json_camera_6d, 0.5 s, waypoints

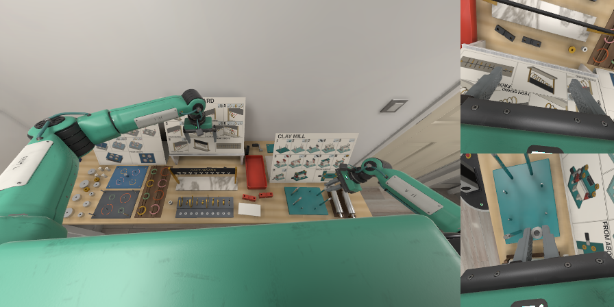R 481 165 751, -41 53 75, 1 -81 58, 17. L -132 -65 724, 0 58 82, -100 5 -4, 110. Base. Camera 837, 0 -58 -82
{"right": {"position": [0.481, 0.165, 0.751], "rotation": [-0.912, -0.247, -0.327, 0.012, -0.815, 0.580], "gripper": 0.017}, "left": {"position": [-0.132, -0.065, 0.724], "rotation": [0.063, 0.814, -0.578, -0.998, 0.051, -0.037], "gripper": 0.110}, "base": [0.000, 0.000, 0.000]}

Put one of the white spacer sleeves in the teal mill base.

{"right": {"position": [0.482, 0.212, 0.818], "rotation": [-0.912, -0.247, -0.328, 0.013, -0.815, 0.579], "gripper": 0.000}, "left": {"position": [-0.132, -0.065, 0.724], "rotation": [0.063, 0.814, -0.577, -0.998, 0.051, -0.037], "gripper": 0.110}, "base": [0.000, 0.000, 0.000]}
